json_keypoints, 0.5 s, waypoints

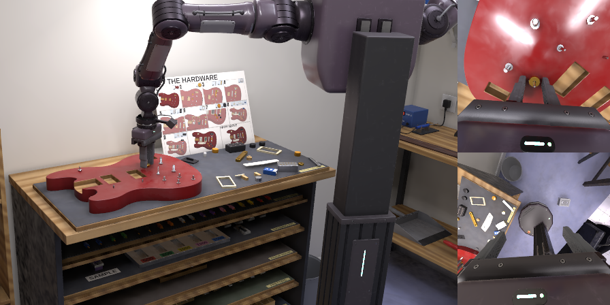R 305 -190 439, 0 1 -100, -51 -86 0, 110. L 278 573 73, 0 -1 -100, -82 58 -1, 31. Base. Camera -1466 696 714, 92 -21 -32, -20 -98 5
{"right": {"points": [305.5, -191.1, 558.6, 338.6, -134.5, 438.9, 271.8, -246.1, 438.3]}, "left": {"points": [277.1, 573.2, 193.1, 256.9, 587.1, 72.9, 298.2, 557.9, 73.3]}, "base": [0.0, 0.0, 0.000]}

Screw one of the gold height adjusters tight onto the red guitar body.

{"right": {"points": [305.3, -191.0, 558.6, 338.5, -134.4, 438.9, 271.7, -246.0, 438.2]}, "left": {"points": [277.0, 573.2, 193.1, 268.2, 576.3, 73.0, 286.7, 568.6, 73.1]}}
